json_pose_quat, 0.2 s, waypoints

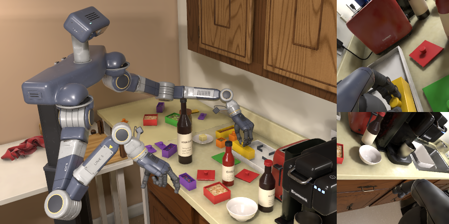R 379 -255 199, 0 0 -100, 100 0 0, 96, tips 15 -12 123, 23 106 124, 6 106 125, -10 40 66, -22 39 60. L 636 341 80, 4 -3 -100, -78 62 -5, 10, tips 15 -36 123, 25 -61 126, 6 -60 126, -10 -43 56, -22 -42 51. Base. Camera 691 -1376 971, -21 90 -39, 98 21 -5
{"right": {"position": [0.379, -0.255, 0.199], "rotation": [0.002, -0.707, -0.707, 0.000], "gripper": 0.096, "thumb": [0.015, -0.012, 0.123], "index": [0.023, 0.106, 0.124], "middle": [0.006, 0.106, 0.125], "ring": [-0.010, 0.040, 0.066], "little": [-0.022, 0.039, 0.060]}, "left": {"position": [0.636, 0.341, 0.080], "rotation": [0.012, -0.435, 0.900, -0.025], "gripper": 0.010, "thumb": [0.015, -0.036, 0.123], "index": [0.025, -0.061, 0.126], "middle": [0.006, -0.060, 0.126], "ring": [-0.010, -0.043, 0.056], "little": [-0.022, -0.042, 0.051]}, "base": [0.000, 0.000, 0.000]}

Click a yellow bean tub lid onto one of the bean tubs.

{"right": {"position": [0.379, -0.255, 0.200], "little": [-0.021, 0.039, 0.060]}, "left": {"position": [0.631, 0.342, 0.070], "rotation": [0.011, -0.435, 0.900, -0.023], "gripper": 0.000, "thumb": [0.015, -0.043, 0.121], "index": [0.023, -0.053, 0.123], "middle": [0.006, -0.052, 0.123]}}
